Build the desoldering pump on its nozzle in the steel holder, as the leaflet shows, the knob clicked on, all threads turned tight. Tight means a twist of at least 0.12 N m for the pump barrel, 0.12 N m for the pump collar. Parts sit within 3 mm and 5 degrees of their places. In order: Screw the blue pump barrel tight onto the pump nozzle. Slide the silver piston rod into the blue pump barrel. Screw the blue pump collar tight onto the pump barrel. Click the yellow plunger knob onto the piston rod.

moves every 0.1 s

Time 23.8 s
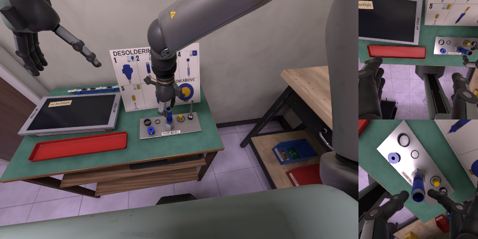C554 R488607342500600501543499590035t500473644i523603629m500526646r477598633e547493308 L424550334500600500599500511126t500576645i523426647m500426647r477426647e401479261

Rr500504496
hold
Rm500499500
R501500499t500504500m500496500r500505496
hold
Rm500496500
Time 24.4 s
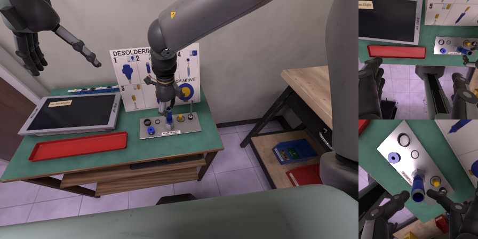C554 R488607342500600501543499590030t500475644i523603629m500523646r477600632e547493308 L424550334500600500599500511126t500576645i523426647m500426647r477426647e401479261

R501499500t500503500m500496500
Rt500503501m500496501
Rt500503501m500497500
Rt500504499i500499501m500493497
Rt500513495i500494505m500479491r500498502
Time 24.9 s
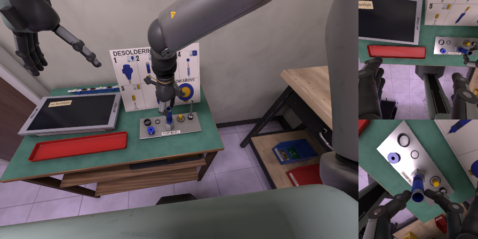C554 R488607342500600501543499590024t500478645i523603629m500519647r477602630e547493308 L424550334500600500599500511126t500576645i523426647m500426647r477426647e401479261

Rt500519492m500471486r500494505
R501499499500503500500t500516493i500494505m500476489r500492507
R500499498500519500500t500516494i500494505m500476490r500492506e507510509
R500500498500538501500t500515495i500494505m500478491r500493505
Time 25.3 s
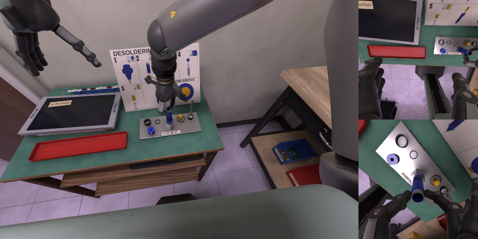C554 R488607342500600501553500585021t500479644i523596635m500518646r477594636e548495309 L424550334500600500599500511126t500576645i523426647m500426647r477426647e401479261

R501500499500548501500t500514495i500493505m500479491
R501500499500551500500i500493504m500479492r500499501
R500500499500553500500t500513495i500496503m500480492
R500500498500554500500i500495503
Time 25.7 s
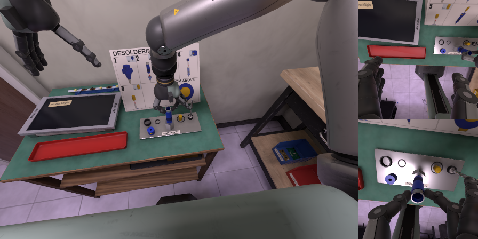C554 R488607342499600501597501525021t500479644i523588640m500518646r477588641e552501314 L424550334500600500599500511126t500576645i523426647m500426647r477426647e400479261

R500500498500553500500i500495503m500481493
R500500499500553500500i500498501
R500500500500554500500i500498501
R500500499500553500500t500512496i500498501
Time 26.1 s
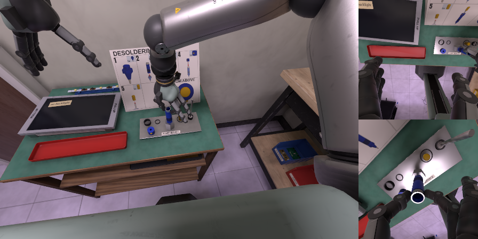C554 R488607342500600501586501449021t500479644i523585642m500518646r477589640e555507318 L424550334500600500599500511126t500576645i523426647m500426647r477426647e400479261

R501500499500554500500e502509505
R501500500500553500500
R500500500500554500500
R500500499500554500500i500498501m500482493e502512505
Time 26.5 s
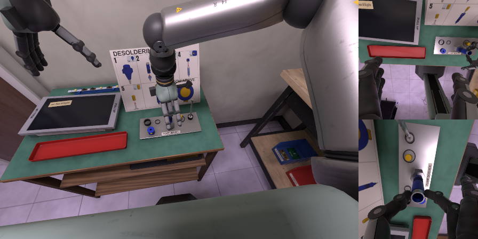C554 R488607342500600500522500403021t500479644i523583643m500518646r477589640e556512320 L424550334500600500599500511126t500576645i523426647m500426647r477426647e400479261

R501500499501553500500e501505502
R501500500501554500500e499498499
R501500500500554500500e499499500
R501500499500553501500e499500500
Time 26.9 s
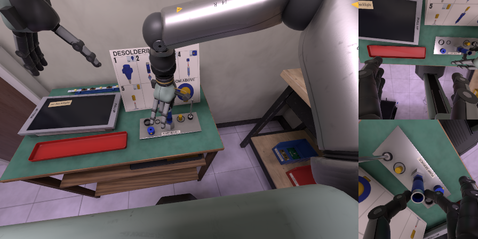C554 R488607342500600501446500416021t500479644i523582644m500518646r477589640e556512321 L424550334500600500599500511126t500576645i523426647m500426647r477426647e401479261

R501500499500553500500e500500500
R501500500500554500500e499503501
R501500500500554500500e499502501
R501500499500553500500
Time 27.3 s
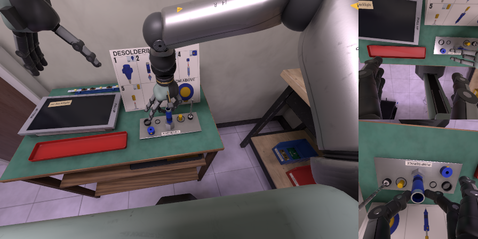C554 R488607342500600501402500480021t500479644i523581644m500518646r477589640e556512321 L424550334500600500599500511126t500576645i523426647m500426647r477426647e401479261

R501500499500550500500e500500500
R502500499500545501500e500498499
R502500499500527500500
hold
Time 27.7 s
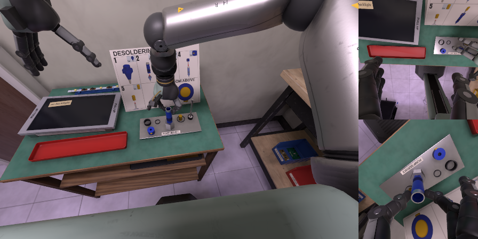C554 R488607342499600501408499540021t500479644i523581644m500518646r477589640e557513321 L424550334500600500599500511126t500576645i523426647m500426647r477426647e401479261

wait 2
Rt500506498m500491497
Rt500499500m500499500
Rm500501500
hold
Rt500499500m500501500
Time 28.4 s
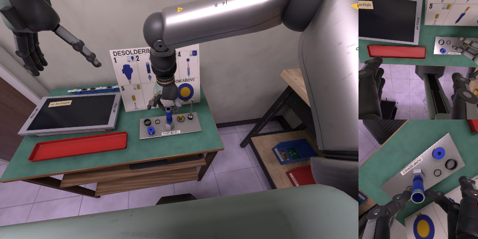C554 R488607342500600501409499540025t500478644i523581644m500520646r477589640e556513321 L424550334500600500599500511126t500576645i523426647m500426647r477426647e401479261

R501500499500496500500m500501500
R501500499500479500500t500495500i500501499m500505500r500501499
R500499499500461500500t500494500i500511493m500506500r500507495
R501498499500451500500t500496500i500516490e496488494
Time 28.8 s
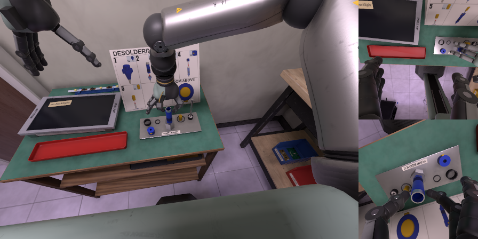C554 R488607342500600500400500502034t500473645i523587641m500524646r477592638e556511320 L424550334500600500599500511126t500576645i523426647m500426647r477426647e401479261

R501497498500447501500r500508494
R501497498500446500500i500511492r500506495
R501497499501446500500i500506495e493485492
R501497499500446500500i500505496r500504497
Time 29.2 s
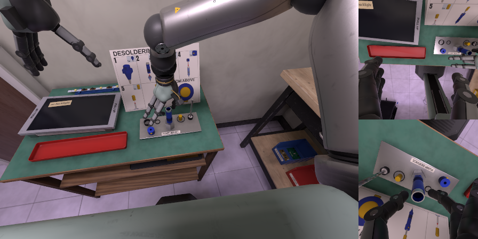C554 R488607342500600501429500430036t500472645i523600631m500526646r477598634e554505317 L424550334500600500599500511126t500576645i523426647m500426647r477426647e401479261

R502496499500446500500r500504496
R501496499500445500500i500502498e493487490
R501496499500446500500r500503497e492486489
R501496499500446500500i500502498e492486490
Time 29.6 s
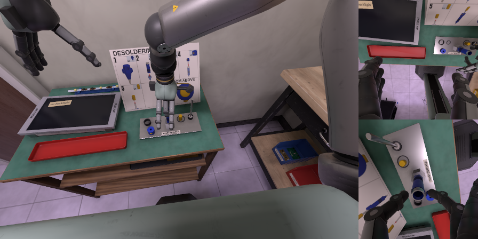C554 R488605342500600501503501400036t500472645i523601631m500526646r477601630e551499312 L424549334500600500599500511126t500576645i523426647m500426647r477426647e401479261

R501496499500446500500e492487490
R502497499500446500500i500503497e493490491
R501498499500445500500e497496496
R501497499500446501500e500500500
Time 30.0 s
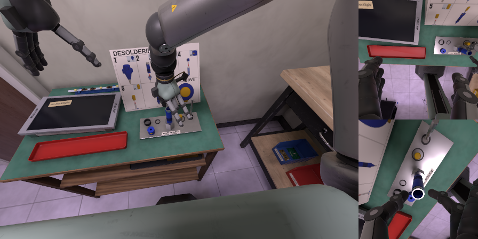C554 R488604342500600501568501426036t500472645i523601631m500526646r477602629e549494309 L424550334500600500599500511126t500576645i523426647m500426647r477426647e401479261

R501498499500446500500e499499500
R501498499500445500500e499501501
R501499499500446500500e499501500
R501499499500446500500e499501500
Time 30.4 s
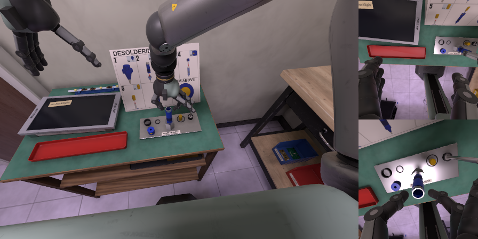C554 R488604342500600501600500508036t500472645i523600631m500526646r477602629e549494308 L424550334500600500599500511126t500576645i523426647m500426647r477426647e401479261

R501499499500445500500e499501501
R501499499500446500500e499500500
R501500499500447500500e500502502
R501506499500455500500
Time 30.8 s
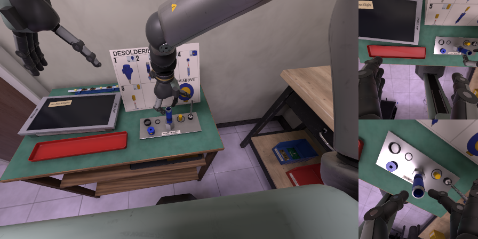C554 R488604342500600501565500576036t500472645i523600631m500526646r477602629e549494308 L424550334500600500599500511126t500576645i523426647m500426647r477426647e401479261

R501511500500465500500
R501509499500480500500
hold
hold
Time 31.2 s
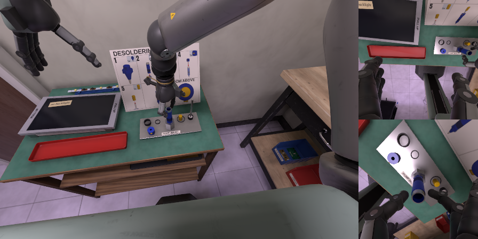C554 R488607342500600501544499590036t500472645i523600631m500526646r477602629e547494309 L424550334500600500599500511126t500576645i523426647m500426647r477426647e401479261

hold
Rt500503500i500502498m500497500
R501499500t500506500m500494500
Rt500504500m500496500
Rt500504500m500496500
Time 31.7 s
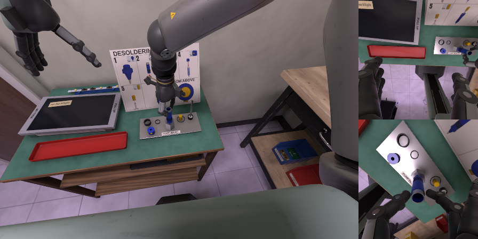C554 R488607342500600501544499590027t500477645i523600632m500522646r477602629e547494309 L424550334500600500599500511126t500576645i523426647m500426647r477426647e401479261

Rt500504500m500496500
Rt500504500m500496500
Rt500499500m500499500
Rt500510496i500501499m500483493r500498502
Rt500521491i500498501m500468484r500495504
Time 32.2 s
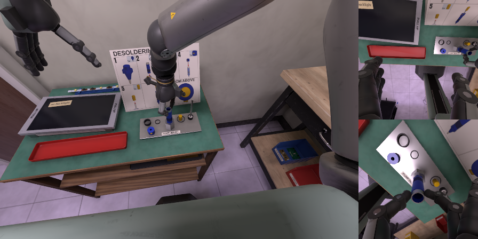C554 R488607342500600501544499590022t500479644i523599632m500518646r477601630e547494309 L424550334500600500599500511126t500576645i523426647m500426647r477426647e401479261

Rt500527487i500495504m500462478r500494505
R501499499500511500500i500494504m500464480r500494505
R501499499500531501500t500526488i500496503r500494505
R501500499500547501500t500525489i500498502r500493505
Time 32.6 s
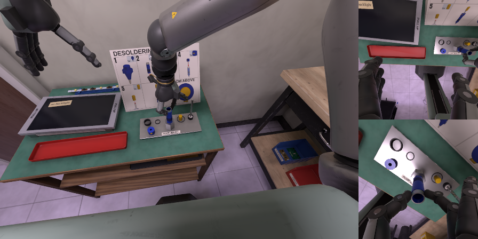C554 R488608342499600501569500573020t500480644i523589640m500518645r477594636e548496310 L424550334500600500599500511126t500576645i523426647m500426647r477426647e401479261

R501500499500554500500t500524489r500493505
R501500499500556500500i500499500m500465481r500493504
R500500498500557500500r500493504
R500500498500556500500i500497502r500493504
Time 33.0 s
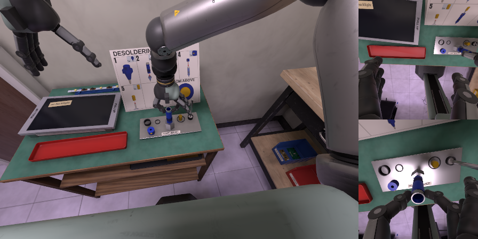C554 R488608342499600501600501508020t500480644i523588640m500518645r477587641e552502315 L424550334500600500599500511126t500576645i523426647m500426647r477426647e400479261

R500500499500557500500i500495503r500493504
R500500499500557500500e505513508
R500500499500557500500t500523490i500498501m500466482
R500500499500556500500i500498501
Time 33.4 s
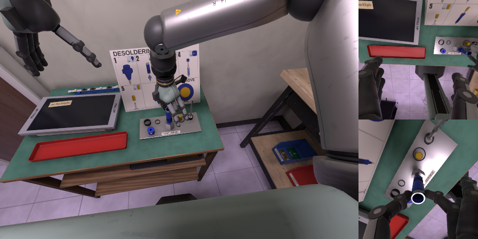C554 R488608342500600500564501424020t500480644i523584643m500518645r477580644e555508318 L424550334500600500599500511126t500576645i523426647m500426647r477426647e400479261

R501500499500557500500
R501500499501558500500e503513506
R501500500501557500500e501507503
R501500500500556500500e499502501
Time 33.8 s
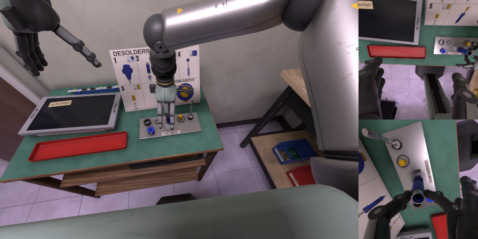C554 R488608342500600501485501401020t500480644i523583643m500518645r477580645e556513321 L424550334500600500599500511126t500576645i523426647m500426647r477426647e400479261

R500500499500557501500
R500500499500557500500e499501500
R501500500500557500500e498501500
R501500500500557500500e498498499
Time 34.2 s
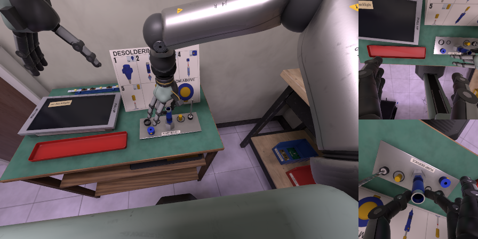C554 R488608342499600501416500446020t500480644i523583643m500518645r477580645e556513321 L424550334500600500599500511126t500576645i523426647m500426647r477426647e401479261

R501500499500557501500
R501500499500556500500e499500500
R502500499500558500500e499500500
R501500499500553500500e499498499
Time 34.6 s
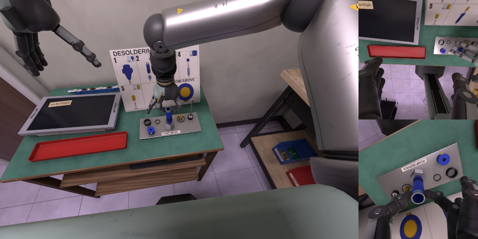C554 R488608342499600501404499527020t500480644i523583643m500518645r477580645e557513321 L424550334500600500599500511126t500576645i523426647m500426647r477426647e401479261

R501500499500544500500e499499499
R501500499500530500500
R501500499500514500500
hold
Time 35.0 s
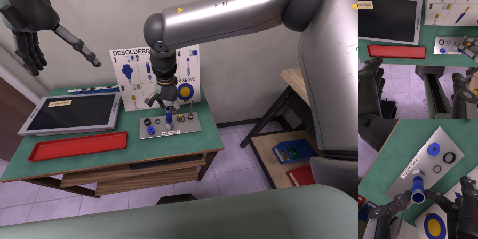C554 R488608342500600501419499559020t500480644i523583643m500518645r477580645e557513321 L424549334500600500599500511126t500576645i523426647m500426647r477426647e401479261

hold
Rt500518493i500499500m500474488
Rt500506498m500490497
R501500499500500500500t500499500i500501500m500500501
Ri500501500m500501500
Rt500499500
Rm500500499
